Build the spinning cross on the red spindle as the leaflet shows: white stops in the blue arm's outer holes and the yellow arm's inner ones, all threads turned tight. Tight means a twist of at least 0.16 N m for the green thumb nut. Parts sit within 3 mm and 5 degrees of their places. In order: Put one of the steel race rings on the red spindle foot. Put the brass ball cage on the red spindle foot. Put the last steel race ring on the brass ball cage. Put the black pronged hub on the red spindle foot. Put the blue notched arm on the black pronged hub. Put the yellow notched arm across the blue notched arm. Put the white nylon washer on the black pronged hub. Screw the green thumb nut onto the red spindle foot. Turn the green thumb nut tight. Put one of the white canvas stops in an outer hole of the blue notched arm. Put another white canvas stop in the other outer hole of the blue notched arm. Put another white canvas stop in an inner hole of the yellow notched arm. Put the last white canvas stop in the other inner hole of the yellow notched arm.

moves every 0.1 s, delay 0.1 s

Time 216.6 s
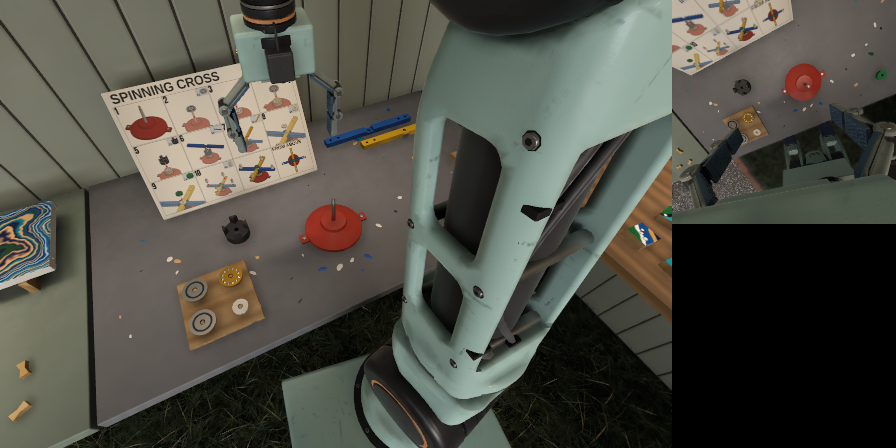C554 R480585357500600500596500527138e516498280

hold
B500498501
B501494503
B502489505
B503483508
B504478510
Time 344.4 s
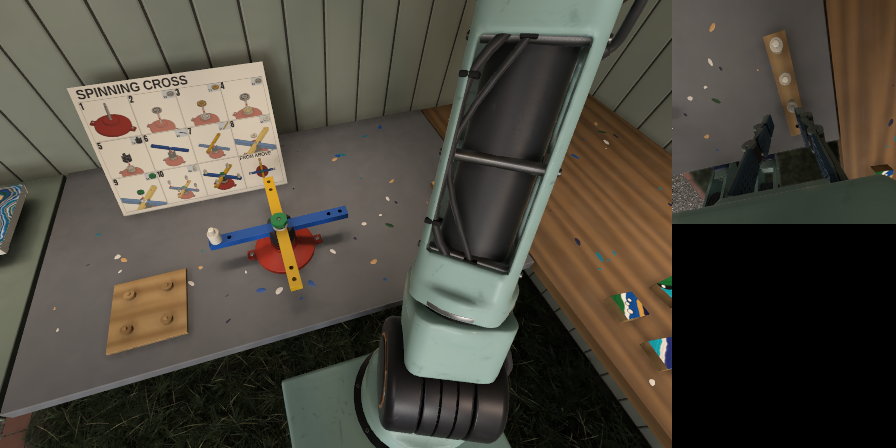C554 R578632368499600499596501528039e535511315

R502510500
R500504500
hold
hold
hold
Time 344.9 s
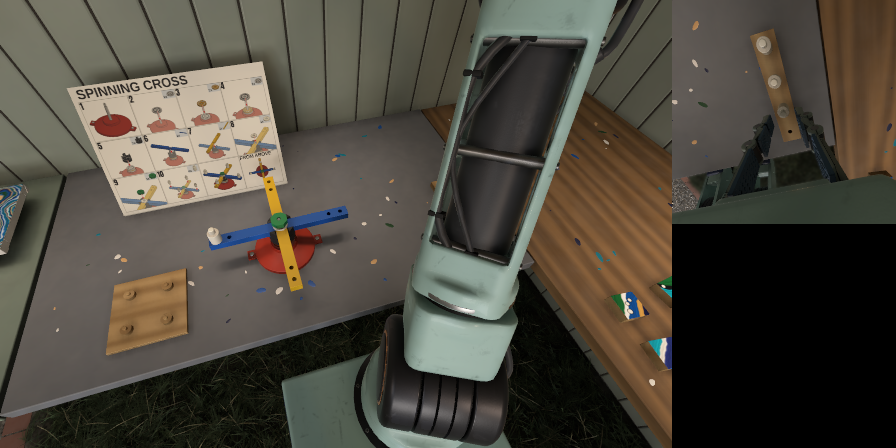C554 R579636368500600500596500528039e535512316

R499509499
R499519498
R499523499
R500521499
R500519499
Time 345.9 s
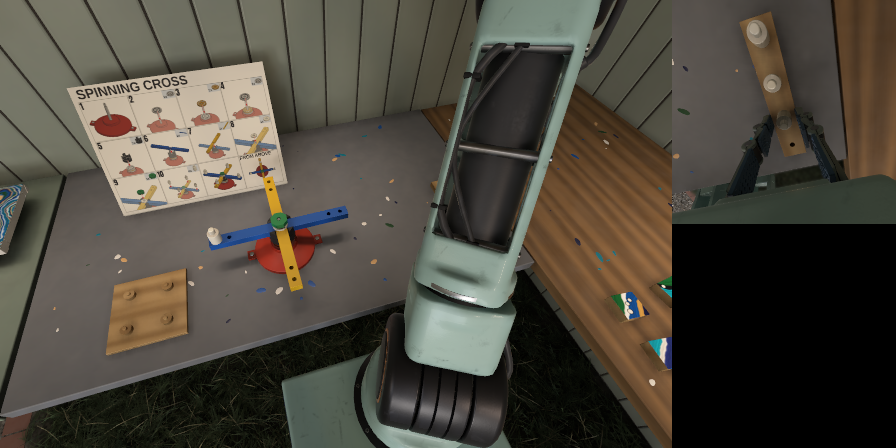C554 R579649368500600500596500528039e538517323

R500500500500500500473
hold
hold
hold
hold
hold
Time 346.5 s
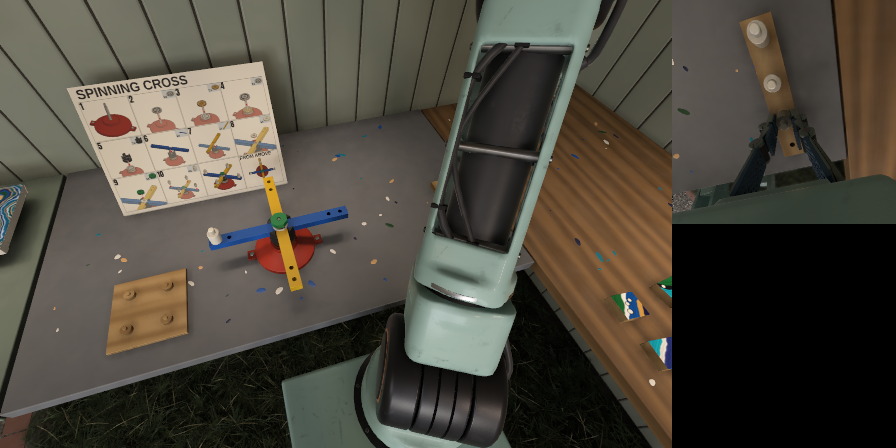C554 R579649368500600500596500528022e538517323

hold
hold
R500494500
R499487500
R496481500
R491480499
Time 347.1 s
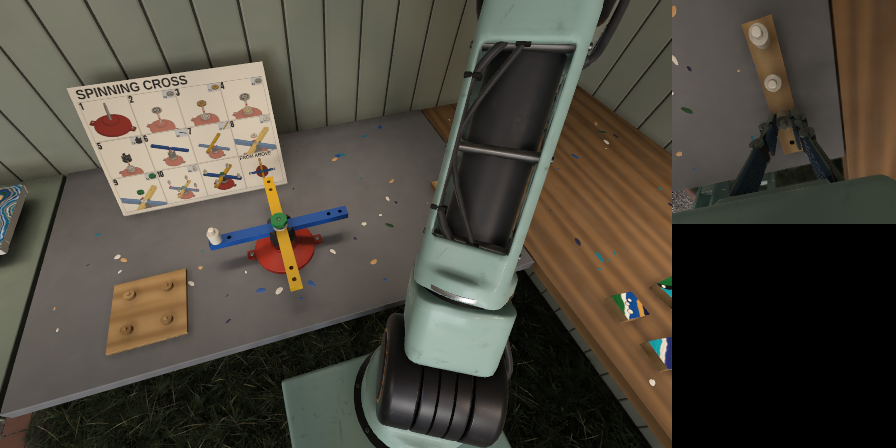C554 R579645368500600500596500528022e537514320

R476482498
R461486497
R453488496
R451487496
R451487496
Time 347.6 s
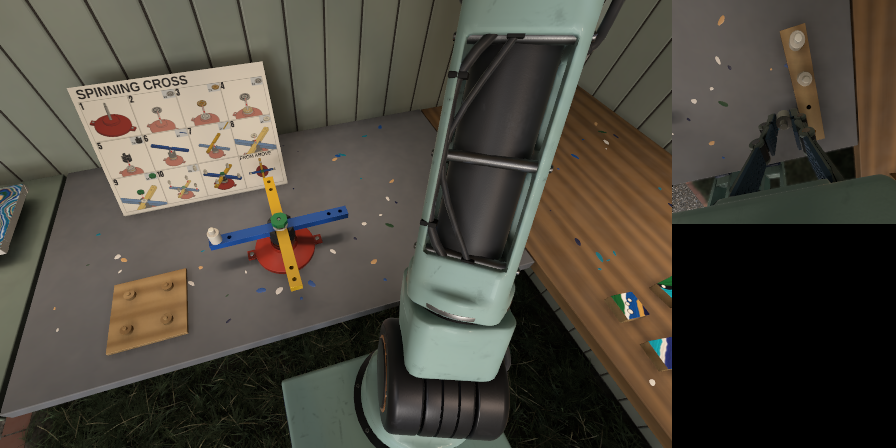C554 R561637366501600500596499528022e526507310

R451487495
R451486496
R450486496
R451487495
R450487496
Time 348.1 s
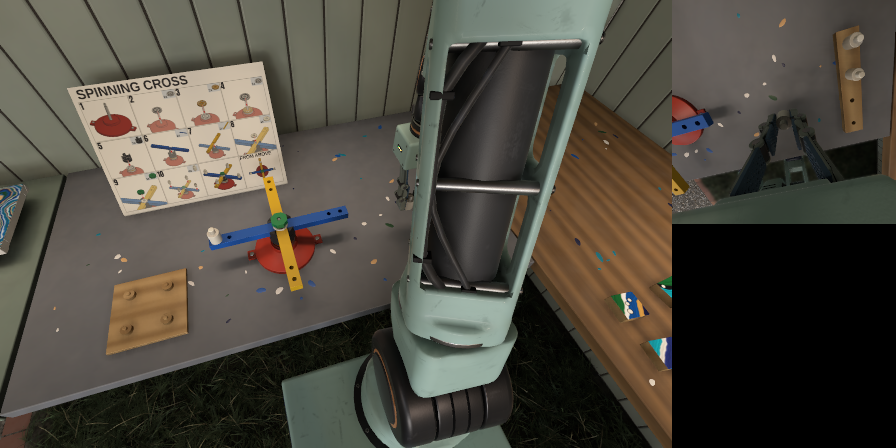C554 R534629364500600500596500528022e518502298

R451487496
R451487496
R454488496
R459491497
R473500498
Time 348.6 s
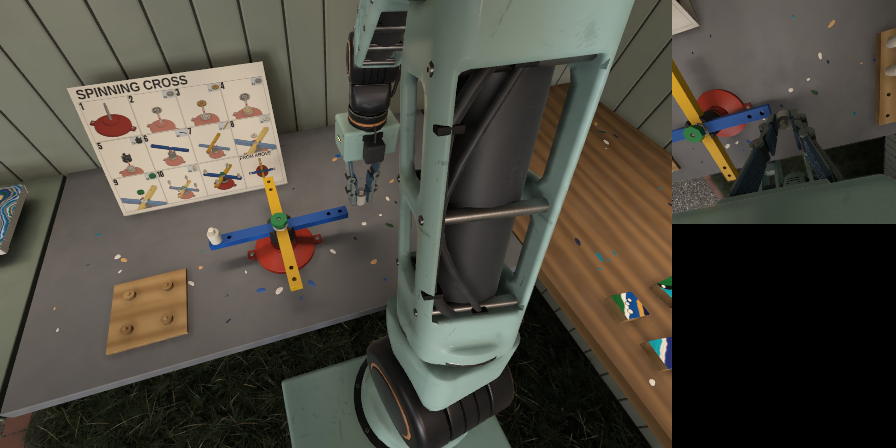C554 R508622362500600500596500528022e514500292

R485509499
R495508499
R499503500
hold
R500500500
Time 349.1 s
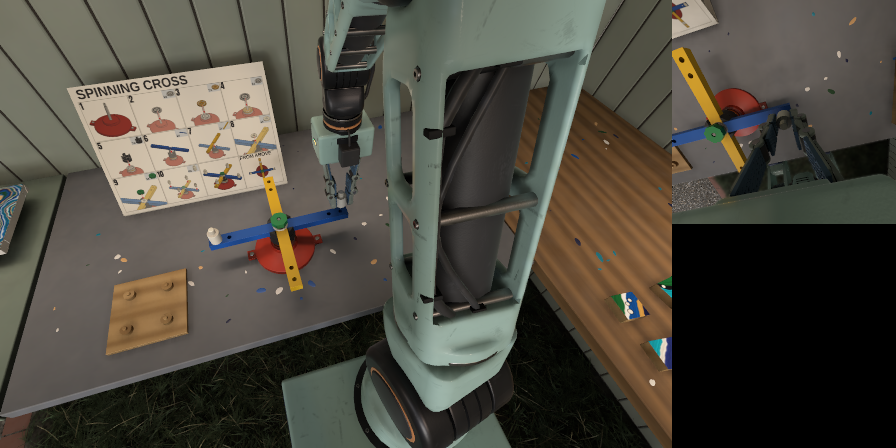C554 R502625361500600500596500528022e513501293

hold
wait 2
R499503499
R499506499
R499507499
R499507500e494501502
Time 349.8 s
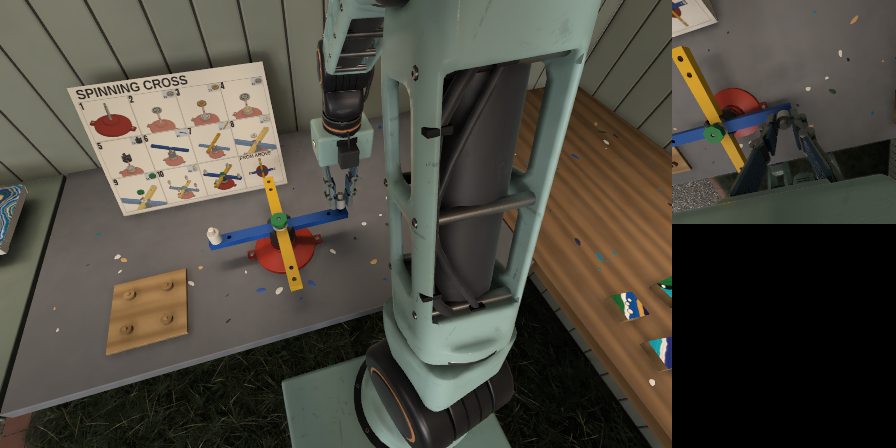C554 R502626361500600500596500528022e512501294

R500506500
R500506499
R501507499
R501507499
R500505499
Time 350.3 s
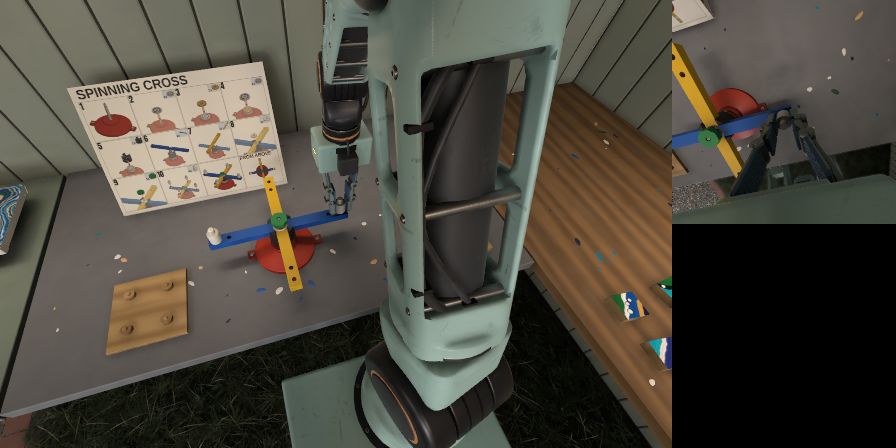C554 R502630361500600500596500528022e510502296

hold
hold
hold
R500500500500500500511
hold
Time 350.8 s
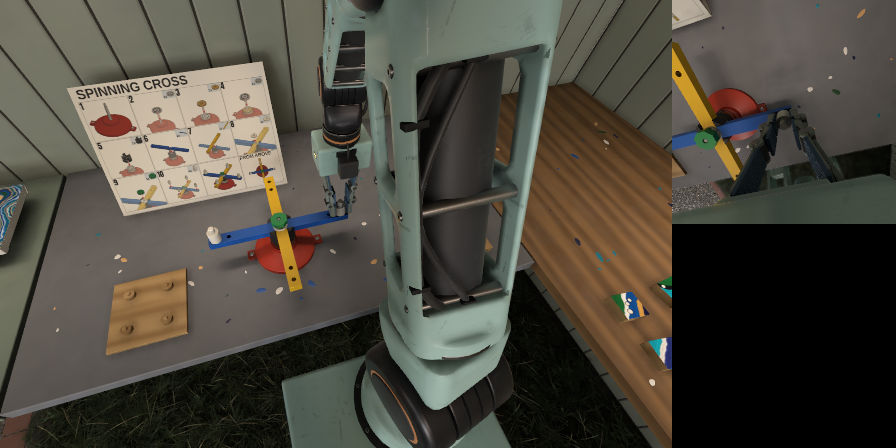C554 R502631360500600500596500528025e510502296

hold
hold
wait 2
R500486501
R503473501500500500506
R515469504
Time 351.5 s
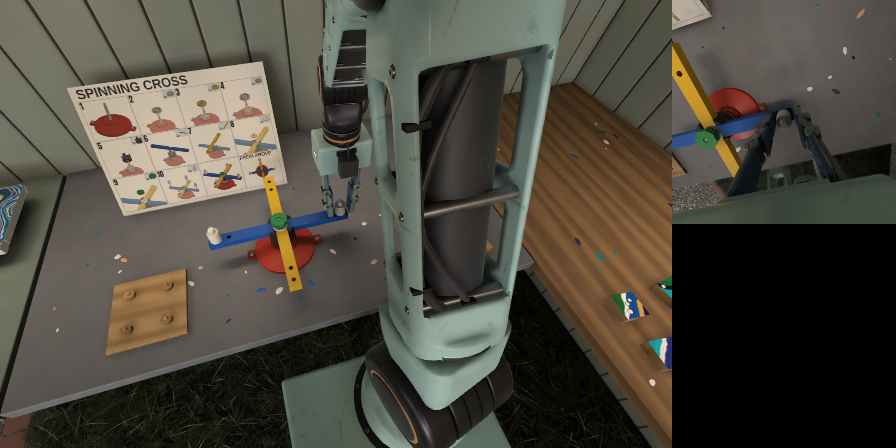C554 R502625360500600500596500528036e512501293

R529474509
R541487514
R548503515
R551511516
R552511516
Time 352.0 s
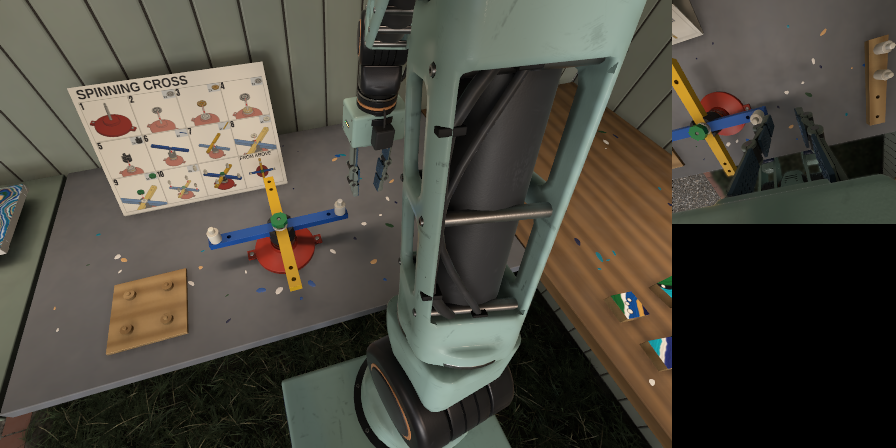C554 R521620366499600500596501528039e517501296

R552510515
R550511515
R550511515
R551511515
R551511515
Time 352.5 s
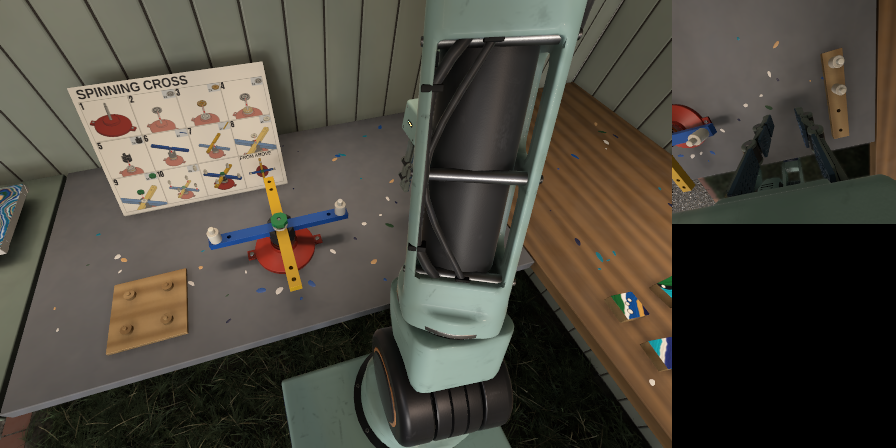C554 R549626375499600499596501528039e523507310

R549511515
R546511514
R539513512e515516521
R526516508e510513517
R511516503e505508510
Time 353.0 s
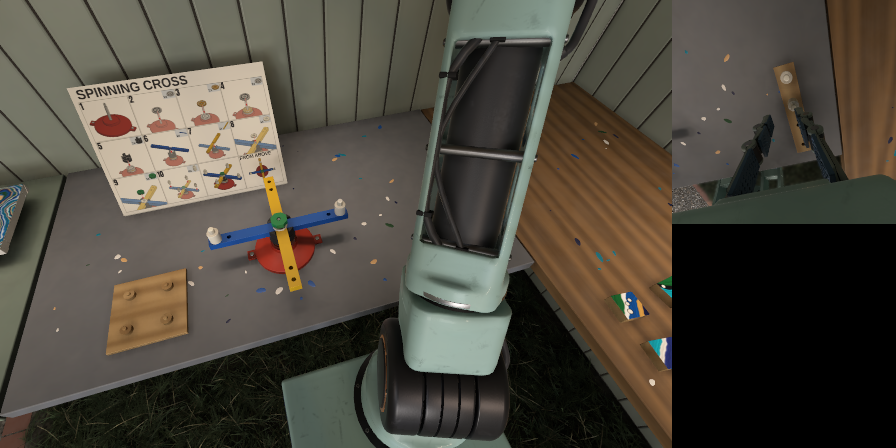C554 R574632382499600499596501528039e532516323

R502510500e501503504
Re499501501
hold
hold
R500500500
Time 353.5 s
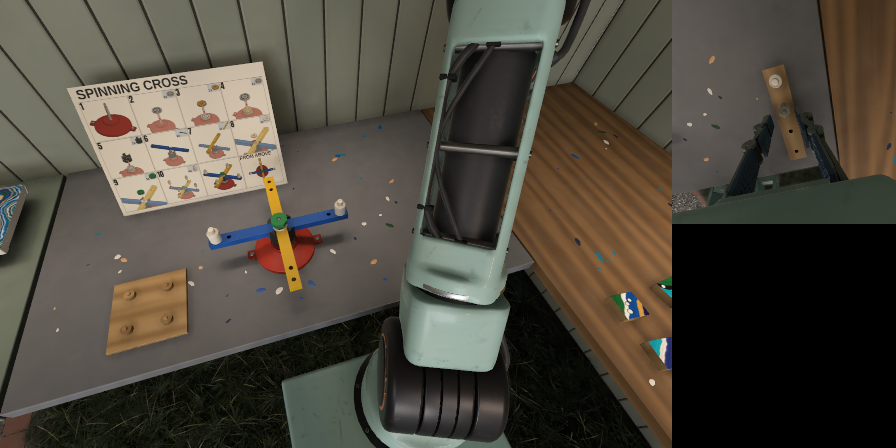C554 R575636382500600500596500528039e533517324

hold
hold
R500510500
R500519499
R501523499
R501521500
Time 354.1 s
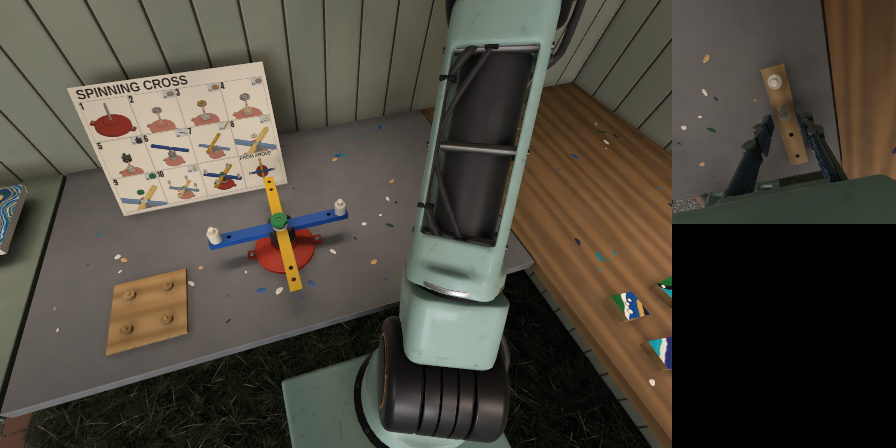C554 R575642382500600500596500528039e534520327

R500519500
R499516500
R500510500
hold
hold
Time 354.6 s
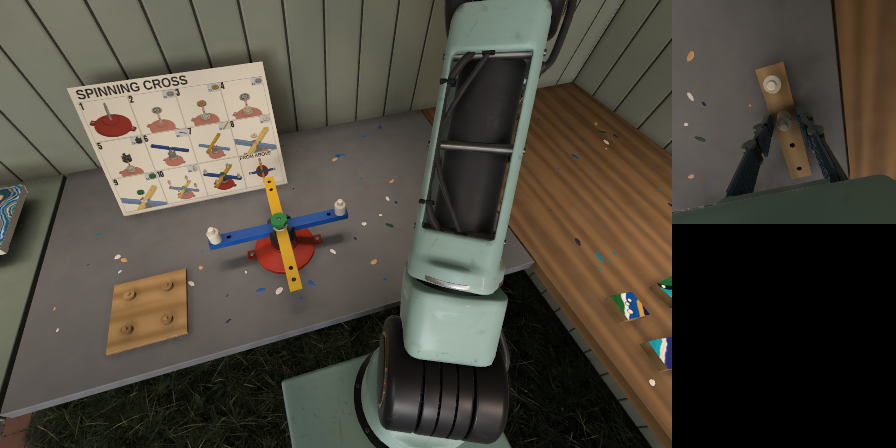C554 R575649382500600500596500528039e535523330

hold
R500500500500500500473
hold
hold
hold
hold
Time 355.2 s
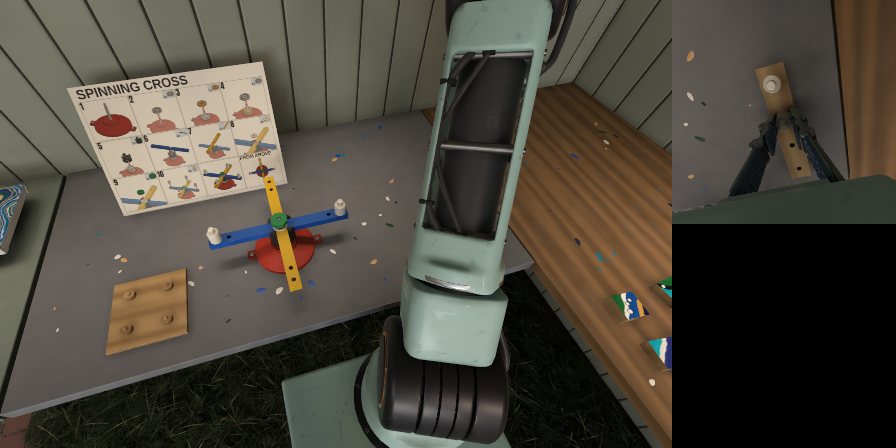C554 R575649382500600500596500528023e535523330

hold
hold
hold
R500493500
R499486500
R496482498
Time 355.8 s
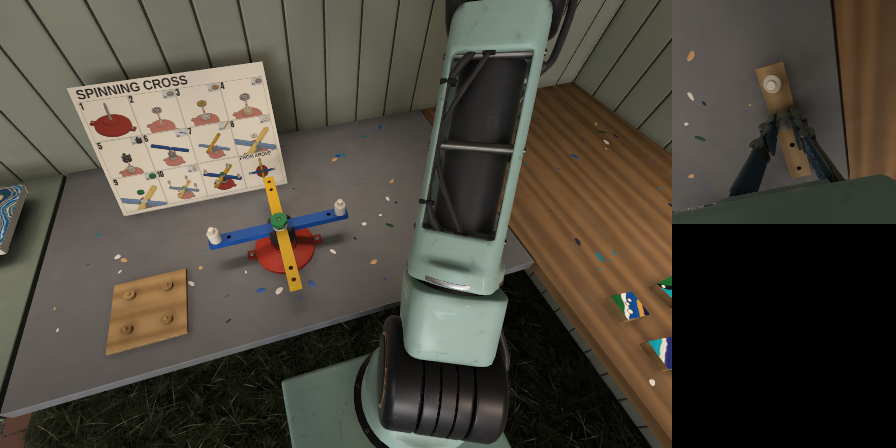C554 R575647382500600500596500528022e534521328

R491482495
R478484487
R465488480
R459491476
R457491475
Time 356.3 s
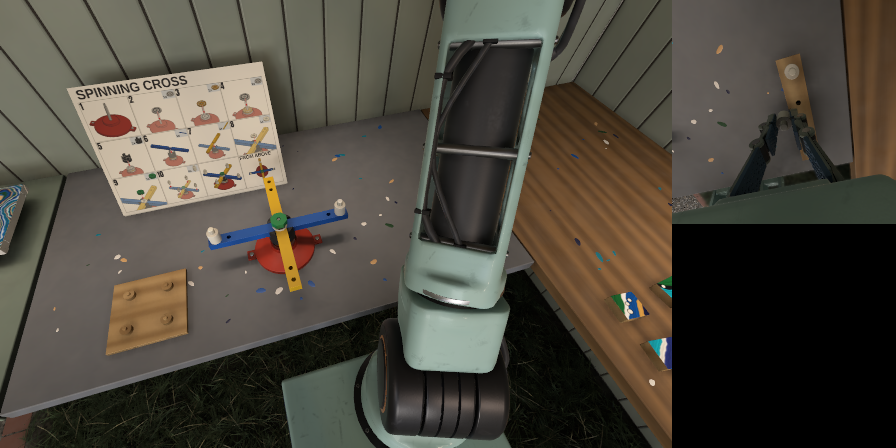C554 R563639376500600501596500528022e527512317

R457490475
R456490474
R456491475
R456491475
R456490475
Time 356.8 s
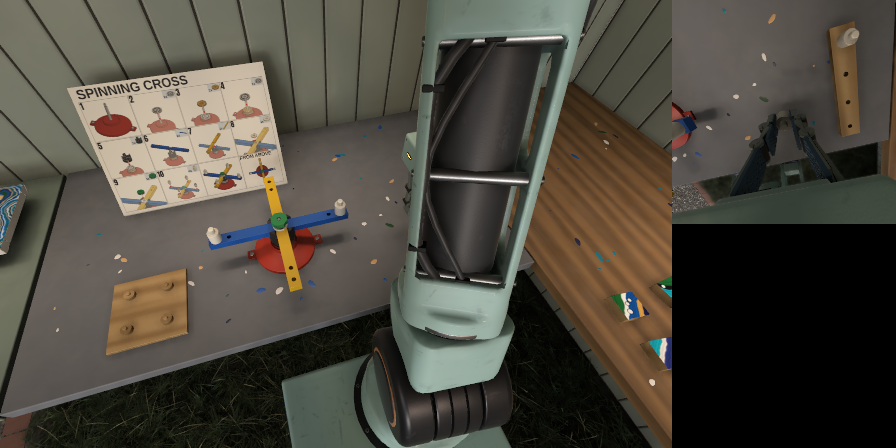C554 R537634360500600500596500528022e519503300

R457490475
R456491475
R455491474
R456490474
R457490475
